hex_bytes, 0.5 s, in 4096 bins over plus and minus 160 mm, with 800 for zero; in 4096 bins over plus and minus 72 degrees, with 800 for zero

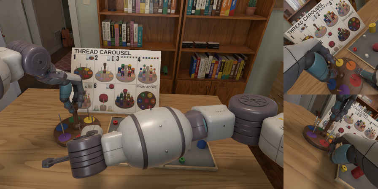R -158 522 477, -4 96 28, -9 -29 95, 0, tips 44 96 117, 40 136 150, 8 50 80. L -246 400 592, 0 100 1, -30 1 -96, 19, tips 28 -37 153, 34 -76 155, 8 -76 154. Camera 530, 1 50 86, 100 -3 0

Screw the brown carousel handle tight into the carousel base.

802800800800800800FFF8008008008008008008008008008027FE800800800800BB07D887480680678D80280577F804
